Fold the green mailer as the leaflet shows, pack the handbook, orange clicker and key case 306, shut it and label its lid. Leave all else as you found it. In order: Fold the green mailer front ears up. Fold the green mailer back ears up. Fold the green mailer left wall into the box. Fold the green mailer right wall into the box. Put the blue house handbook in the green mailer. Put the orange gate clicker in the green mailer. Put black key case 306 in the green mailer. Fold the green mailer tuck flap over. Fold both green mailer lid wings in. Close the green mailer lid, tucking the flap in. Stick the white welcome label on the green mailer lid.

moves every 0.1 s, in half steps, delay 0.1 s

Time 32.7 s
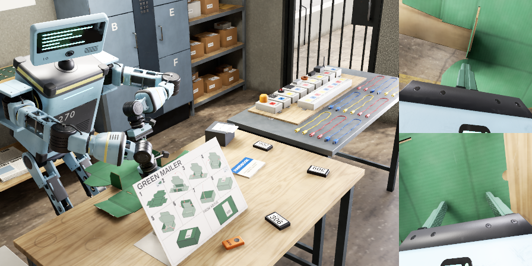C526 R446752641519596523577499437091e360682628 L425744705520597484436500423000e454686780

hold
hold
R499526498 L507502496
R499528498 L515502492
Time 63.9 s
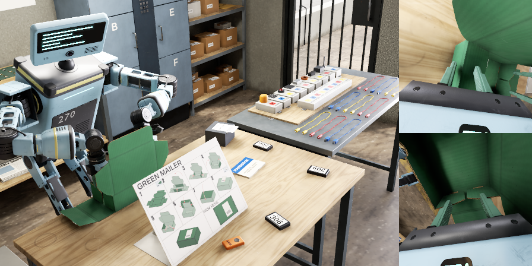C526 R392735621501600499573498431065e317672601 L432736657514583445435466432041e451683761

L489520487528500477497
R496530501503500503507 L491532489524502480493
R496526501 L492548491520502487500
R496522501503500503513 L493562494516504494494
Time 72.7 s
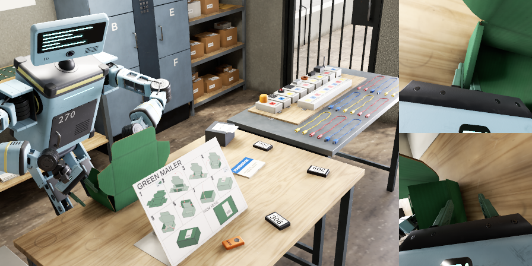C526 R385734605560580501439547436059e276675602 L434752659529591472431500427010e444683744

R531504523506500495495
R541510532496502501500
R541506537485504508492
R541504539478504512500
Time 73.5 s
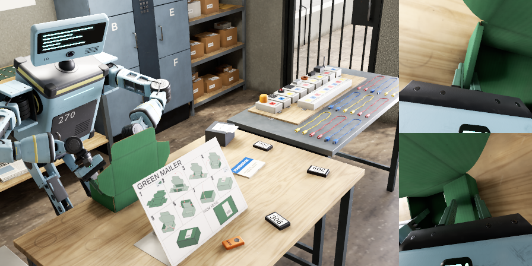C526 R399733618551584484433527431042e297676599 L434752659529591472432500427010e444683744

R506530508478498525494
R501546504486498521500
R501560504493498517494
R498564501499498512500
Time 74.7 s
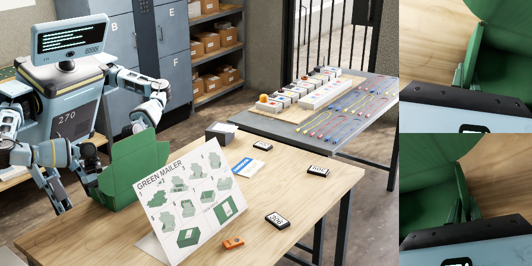C526 R397747617533590470431501427017e311680600 L434752659530591472431500427010e444683744

R494506492498502501492
R496504493498502501493e502494501
R498504493499502502494
R498504493499502502494
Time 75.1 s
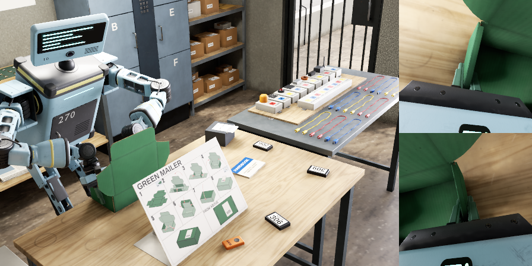C526 R396748616532590470431501428011e310679600 L434752659529591472431500428010e444683744

R497504495498502501495
hold
hold
R500506494498502501507
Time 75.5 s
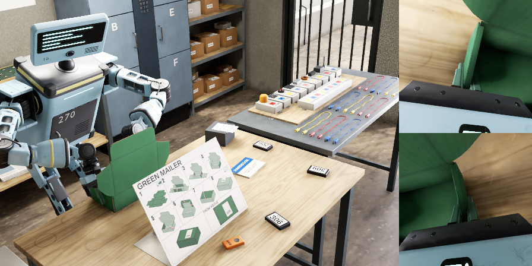C526 R395748616532590470431501428009e310679600 L433752659529591472431500428010e444683744

R500516492
R499530489
R497540489497502503500
R497548489
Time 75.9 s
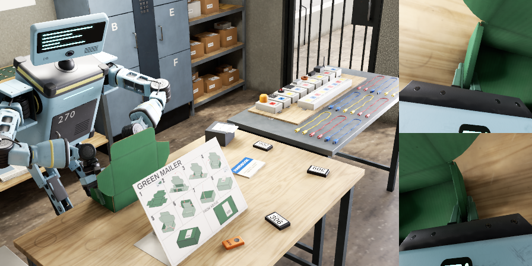C526 R396748616532590471431501428010e310680600 L433752659529591472431500428010e444683744

hold
R499540489494500500507
R499538487492502498500
hold
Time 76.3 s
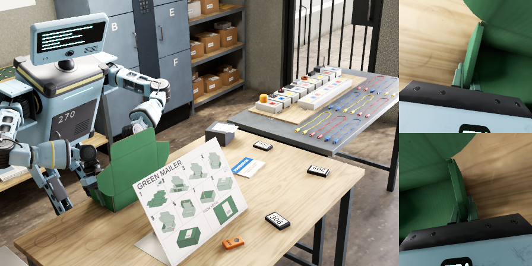C526 R395750616530591472431500428010e311680600 L433752659529591472431500428010e444683744

hold
hold
R498544485
R498548485
R498550485
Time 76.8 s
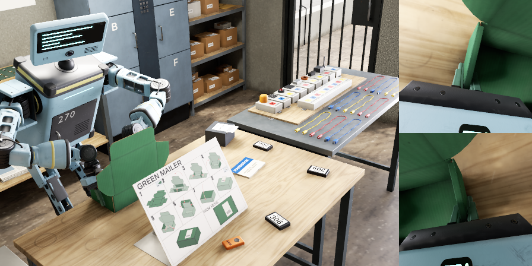C526 R395750616529591472431500428010e311680600 L433752659529591472431500428010e444683744

hold
hold
hold
hold
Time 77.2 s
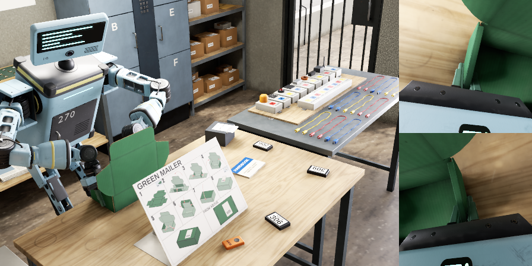C526 R395750616529592473431500428010e311680600 L433752659529591472431500428010e444683744

hold
R500528485 L502514499496498493510
R504510487490502493510 L502512499496498493530
R504506487
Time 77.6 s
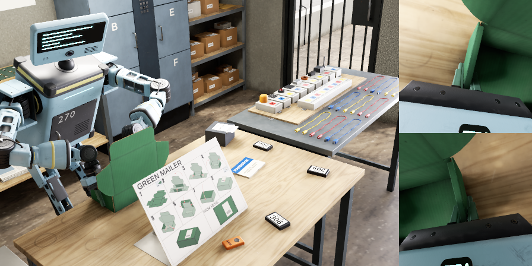C526 R395750616528592473431500428010e311680600 L433752659529591472431500428010e444683744

R505506489490502493524 L502504501
R502508492 L491472510
R499502496495500496500e498494499 L481436522
R490470505e492482498 L485414531499504498500
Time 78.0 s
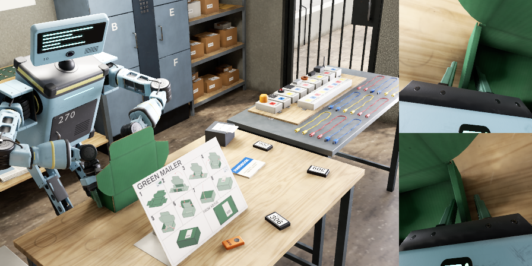C526 R395749616530591470430499428040e311681600 L432749660531591471431500427040e445682745

R482434518e485470496 L501418540502510501511
R478410525e479462494 L536446554508522502500
R481406524e483458495 L573476565512532501510
R489402516e488456497 L593492568514538502500
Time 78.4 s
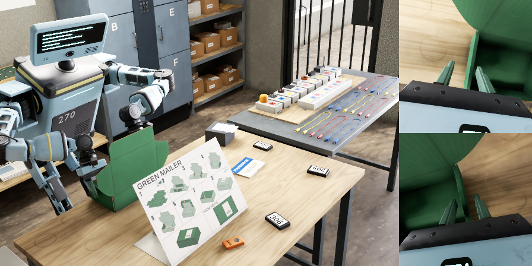C526 R392737619531590469430499428040e308674599 L434733669529591470425502434051e450672754

R495392509e496452501 L593494568515538504509
R499388504e496450501 L593494568515538504500
R502388501502500501500e501448504 L593494568516540503508
R502390501 L590498570516540503500
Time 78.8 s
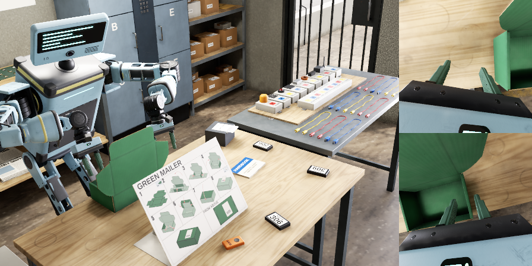C526 R390713621531589468430499428040e306664599 L454731684518595474410506458068e455668774

R504386501 L593492568514538502508
R502392501 L592498570516538503500
R502394501 L593492568516540503509
R500436500e504468507 L592492570516540503500
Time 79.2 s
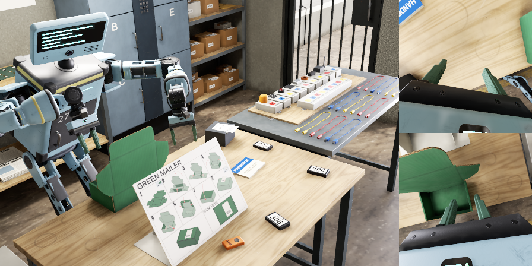C526 R390689621531590469430499428040e307654600 L474729699510598481401507486084e455667785

R500480500 L592494570514540502508
L592494570514540502500
L593490568516538503509
L592494570516538503500
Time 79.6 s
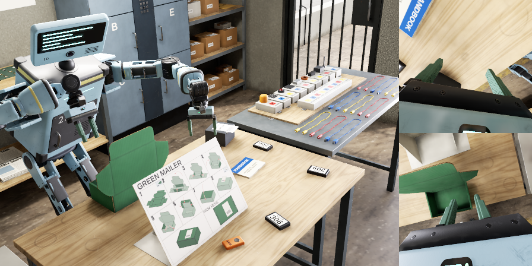C526 R390680621531590469430499428040e307649601 L494728714503599490401504516101e455668787

L586496564515536500500
L553498540509524498500
L519500514504510499500
hold
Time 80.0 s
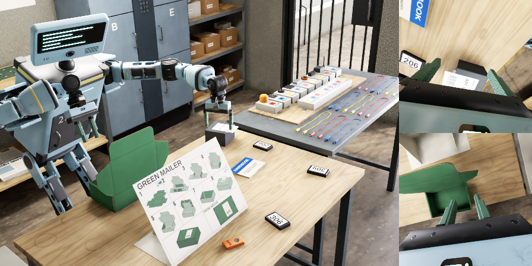C526 R390680621531590468430499428040e307649601 L511726727500600499408500540110e455668781

hold
hold
hold
hold
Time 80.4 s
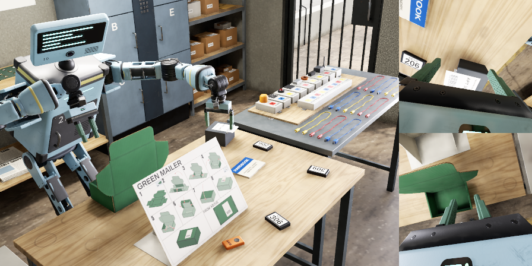C526 R390680621531590469430499428040e307649601 L512726727500600500409500541110e455668780

L499500502
hold
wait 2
B503502497
B514506488
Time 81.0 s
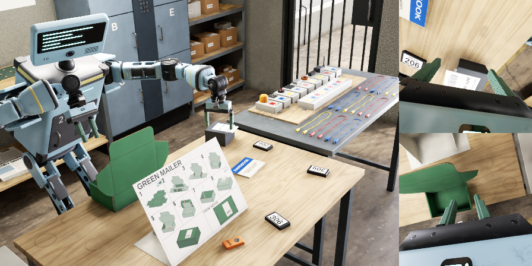C526 R390680621531590468430499429040e307650601 L512726727500600500409500541110e455667780

B529512475
B542517465
B549519459
B551520457
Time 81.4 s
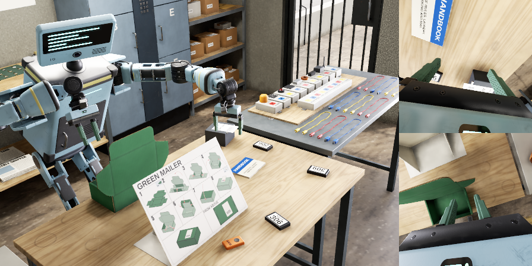C526 R394680612528590466424499434040e309650600 L524726708500600500412500548110e469667769

B547518459
B538515467
B524510479
B510504491
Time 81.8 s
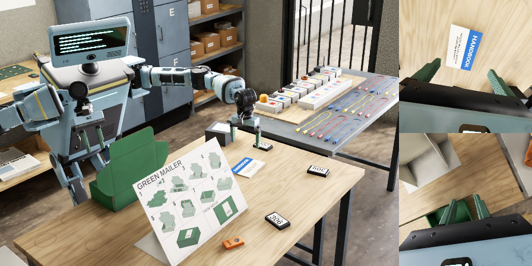C526 R399681599524590463418499443040e313650596 L539727680500600500418500558110e492667744

hold
hold
hold
hold
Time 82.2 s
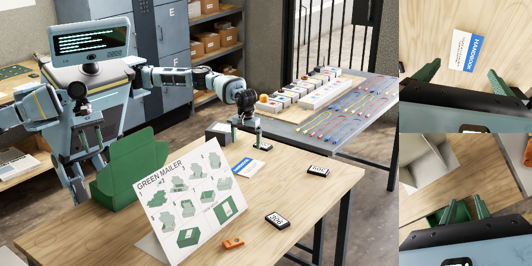C526 R398680599524590463417499444040e314650596 L539726678500600500419500558110e495667741

hold
hold
hold
L499538498
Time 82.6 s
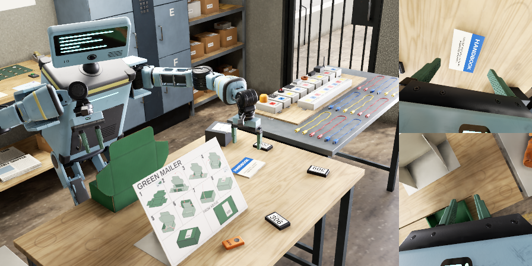C526 R399680599524590463417499444040e314650596 L539726678500600500419500558110e495667741

L497570495
L497554497
hold
hold
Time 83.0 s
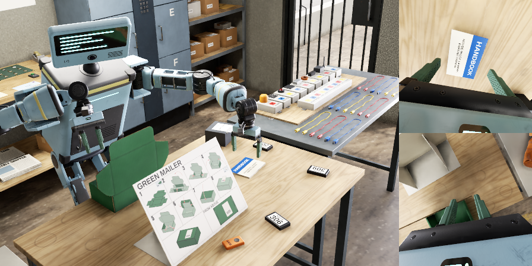C526 R399681598524590463417499444040e314650596 L539736678500600500419500558110e495672740

hold
hold
hold
L503528503
L505556506
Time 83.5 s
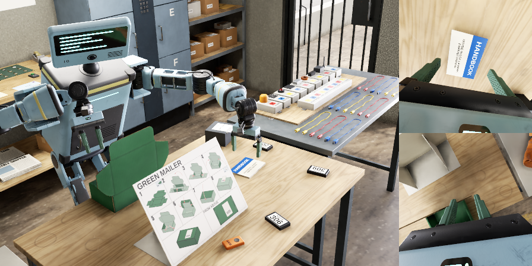C526 R399680598524590463417499444040e314650596 L539736678500600500419500558110e495672740

L507568506
L507560504
L503546505
L501532502
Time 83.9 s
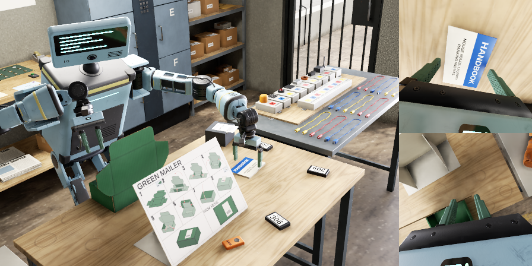C526 R399681598524590463417499444040e314650596 L540750679500600500419500558110e494678738

L500526500
L498524499
L500514500
hold
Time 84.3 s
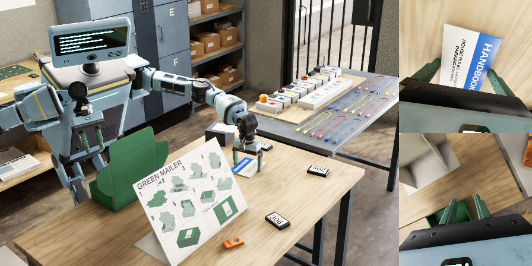C526 R399680598524590463417499444040e314650596 L540755679500600500419500558110e493682737

hold
L502500501500500500494
hold
L500500500500500500495
hold
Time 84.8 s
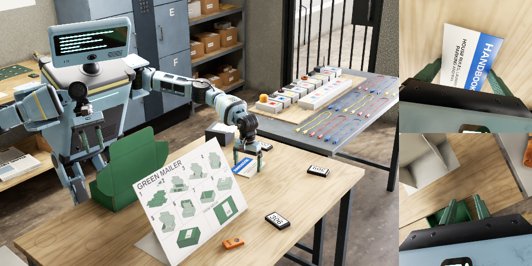C526 R399680598524590463417499444040e314650596 L540755679500600500419500558105e493682737

L500500500500500500494
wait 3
L500488500
L500468500
L500442500
L498418499
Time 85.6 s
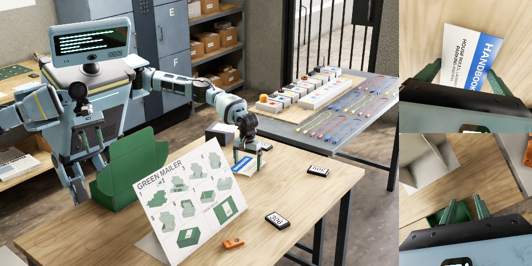C526 R399681598524590463417499444040e314650596 L540752679500600500419500558105e493680738

L498406499
L500404500
L500426500
L499464502
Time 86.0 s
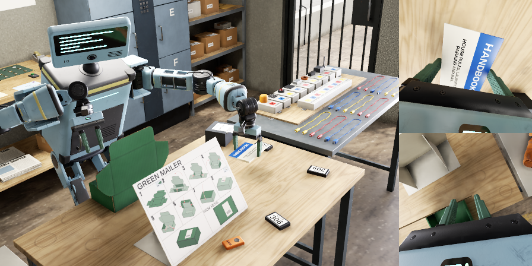C526 R399680599524590463417499444040e314650596 L540733679500600500419500558105e495671741

hold
hold
hold
R492506479502476507507 L464480508500502500500
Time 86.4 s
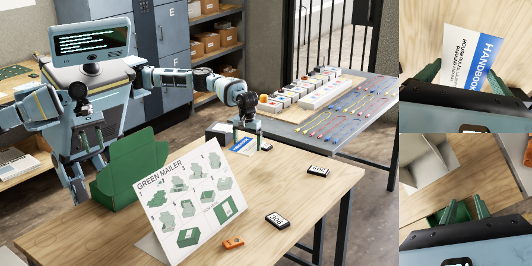C526 R399681599524590463417499444040e314650596 L540729679500600500419500558105e495669742

R483514458504452514500 L430460517
R476518447508440517509 L414446525500502500500e509466576
R474520445510434517500 L405442527500504500500
R473522440509430519508 L398442529
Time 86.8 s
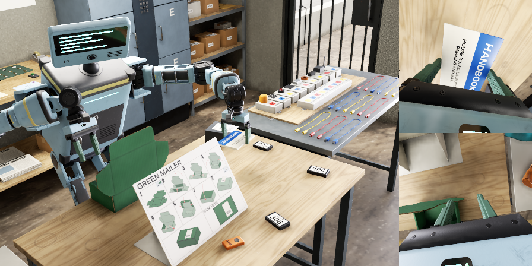C526 R395683589525594475442494419054e308653596 L525720683501600500420501559105e497665753

R474522438507428519500 L396442528501502502500
R472520438507428519507 L396440528501504502500
R470520437507428519500 L395442526
R470520437507428519508e522500496 L389450518501502502500
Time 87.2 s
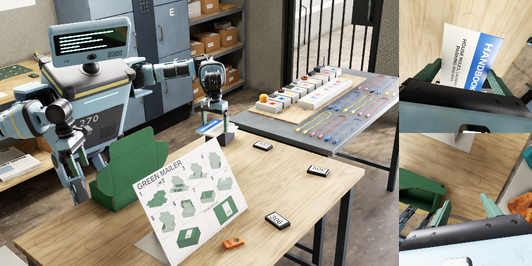C526 R389688576519598493493494400069e306657595 L503707689501600500421501561105e497660765

R470520437507428521500 L386460507501504502500
R476514452504444516500 L383470493
R488510476502472507500 L380482482502504501500e497476460
L379490473e496476441
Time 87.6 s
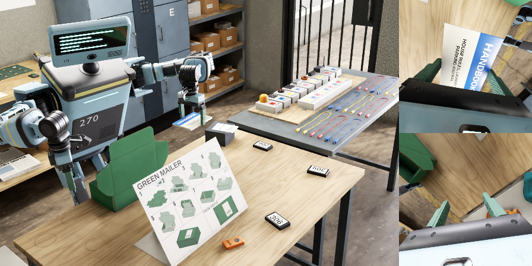C526 R384692564507600503537500407077e312657595 L479700690500600500422500563105e496656765

L380496470499502502500e493478431
L381498466499504502500e488478419
L383502466e482478412
L383502464500504500500e473476405
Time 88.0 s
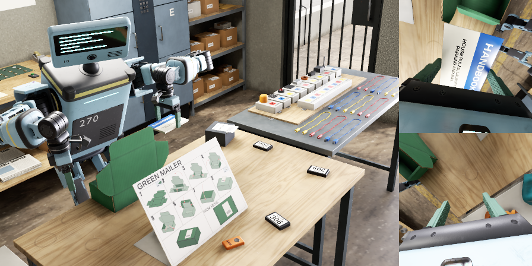C526 R384692564507600503538500408077e312658594 L453699683500600500424500565105e495651750

L386504461e464478400
L391516452499502502500e459492397
L402532443499504502500e449502394
L420548431
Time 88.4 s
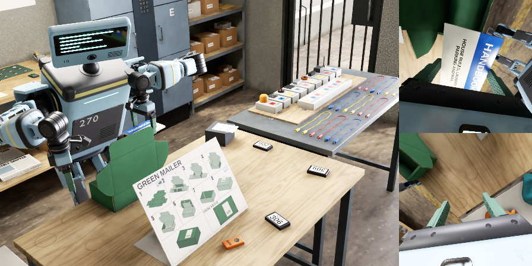C526 R384692564507600503538500408077e312658594 L428702674500600500425500567105e487647728

L437562422
L453572418499504502500
L462576414
L465578413498504499500
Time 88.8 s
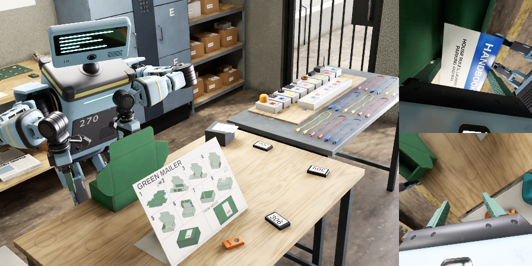C526 R384692564507600503538500408077e312658594 L415715657500600501427499569105e476653708

L467580413
L475562435498502499500
L490530468
hold
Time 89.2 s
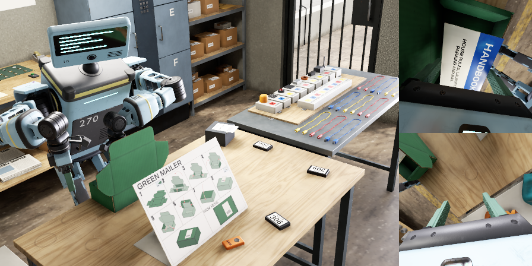C526 R384692564507600503538500408077e312658594 L408730641500600501428500570105e464663695

hold
hold
hold
L503524497
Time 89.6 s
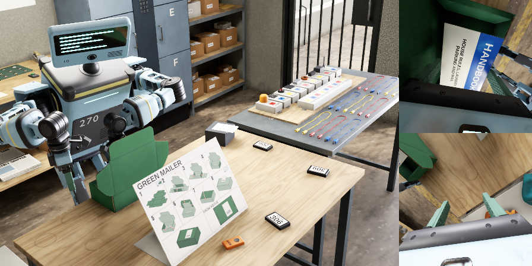C526 R384692564507600503538500408077e312658594 L409730641500600500428500570105e463663694

L506550495
L505564497500498500500
L503564497e497528497
L501564498
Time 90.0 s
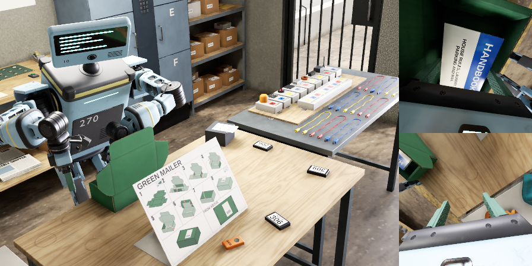C526 R384692564507600503538500408077e312658594 L409741640500600500428500569105e463669694

L500562500
L500548500
L502532501
L500514500
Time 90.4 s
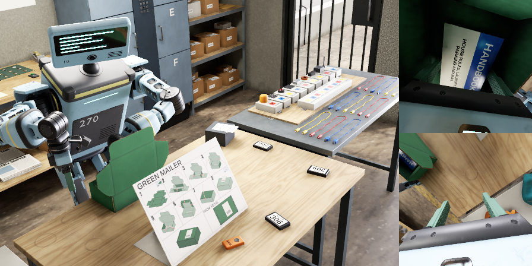C526 R384692564507600503538500408077e312658594 L409753640500600500428500569105e461675693

hold
L500498500
hold
hold
hold
L500498500
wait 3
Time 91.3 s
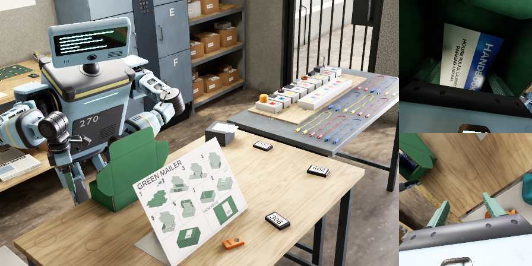C526 R384692564507600503538500408077e312658594 L409754640500600500428500569105e461676693

L500500500500500500510
hold
hold
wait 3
L500474500
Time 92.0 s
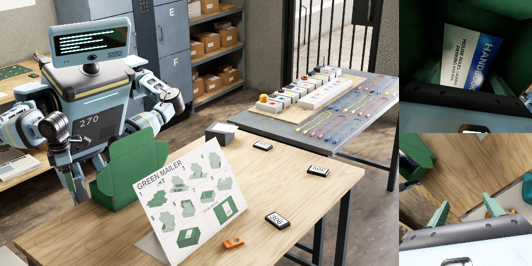C526 R384692564507600503538500408077e312658594 L409754640500600500428500569110e461676693

L500430500
L499400502
L499392504
L513394512500492500500
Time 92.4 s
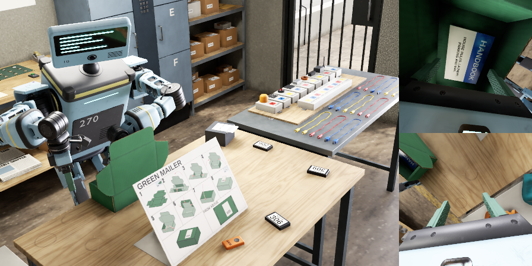C526 R384692564507600503538500408077e312658594 L409741640500600500428500569110e463669694

L536400527499480498500
L557406541495470496496e546434551
L568412553495464496500
L577416558495462496497
